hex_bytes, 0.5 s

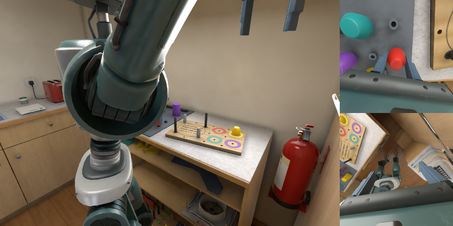R 202 -34 398, 0 100 0, 29 0 -96, 110. L -83 452 999, 0 100 -1, 56 -1 -83, 43. Base. Camera 1341, -1 37 93, 100 2 0

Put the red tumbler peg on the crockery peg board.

80080080080080080000083B83961A800800800B2E800800800
